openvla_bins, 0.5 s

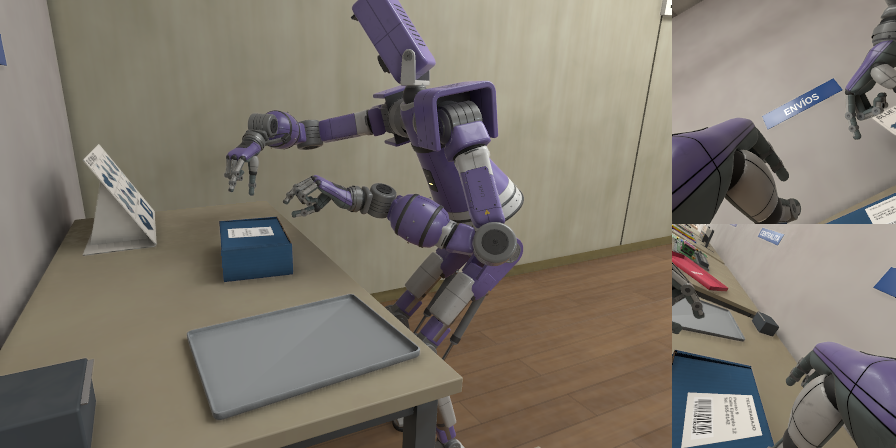R -252 -94 1193, -10 100 1, -34 -3 -94, 58, tips 15 -3 125, 15 97 125, 6 44 74, -10 40 66. L -104 -42 1075, -85 52 -6, 44 77 46, 12, tips 15 -28 124, 15 -66 126, 6 -43 74, -10 -40 66. Base. Camera 1230, -1 -96 -29

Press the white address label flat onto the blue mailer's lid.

118 112 142 128 128 128 156 128 128 128 128 128 128 128 128 128 128 128 128 128 128 128 128 128 128 32 128 128 128 128 128 128 128 128 128 128 128 128 128 128 128
